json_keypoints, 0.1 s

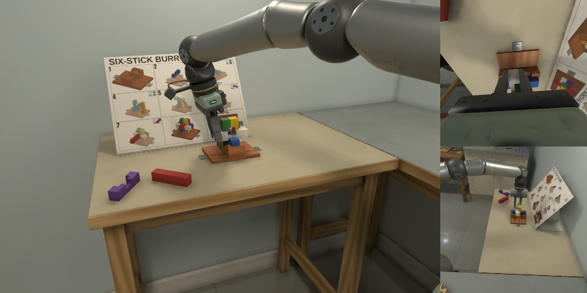R 720 226 67, 0 -21 -98, 100 0 0, 23. Camera -19 448 335, 89 -28 -37, -31 -95 -3
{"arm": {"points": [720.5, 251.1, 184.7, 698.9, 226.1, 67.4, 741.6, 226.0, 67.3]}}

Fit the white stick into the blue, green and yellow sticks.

{"arm": {"points": [720.4, 251.1, 180.7, 703.9, 226.0, 63.4, 736.7, 226.0, 63.3]}}
